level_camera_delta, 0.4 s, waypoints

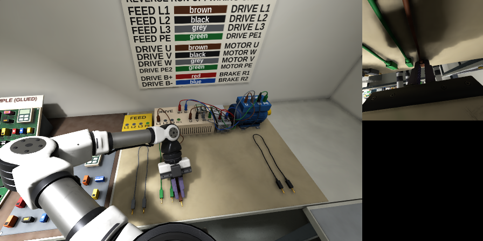R -6 591 238, 18 71 -68, 97 0 26, 11. Base. Head -6 43. Camera 607, 0 69 73, 100 0 0

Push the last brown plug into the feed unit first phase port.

R462411547536502507489
